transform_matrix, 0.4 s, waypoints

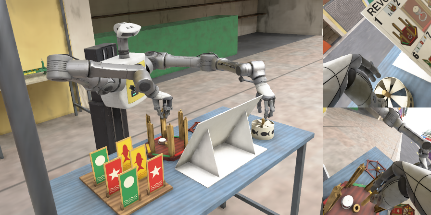R 443 -282 182, 3 4 -100, 30 95 5, 2, tips 17 41 134, 26 63 136, 6 57 136, -12 42 65. L 849 21 127, 0 1 -100, -69 72 0, 50, tips 13 -18 134, 26 -84 136, 7 -84 136, -11 -43 72. Base. Camera 1073 -1432 728, -45 82 -36, 89 46 -7
right matrix: -0.954 0.298 0.032 0.443 0.299 0.953 0.042 -0.282 -0.018 0.049 -0.999 0.182; gripper: 0.002; thumb: 0.017 0.041 0.134; index: 0.026 0.063 0.136; middle: 0.006 0.057 0.136; ring: -0.012 0.042 0.065
left matrix: -0.722 -0.692 0.002 0.849 -0.692 0.722 0.005 0.021 -0.005 0.002 -1.000 0.127; gripper: 0.050; thumb: 0.013 -0.018 0.134; index: 0.026 -0.084 0.136; middle: 0.007 -0.084 0.136; ring: -0.011 -0.043 0.072
base: 0.000 0.000 0.000

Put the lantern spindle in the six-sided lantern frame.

right matrix: -0.956 0.288 0.045 0.452 0.290 0.956 0.049 -0.279 -0.029 0.060 -0.998 0.157; gripper: 0.000; thumb: 0.017 0.045 0.133; index: 0.025 0.058 0.135
left matrix: -0.722 -0.692 0.002 0.849 -0.692 0.722 0.006 0.020 -0.006 0.003 -1.000 0.128
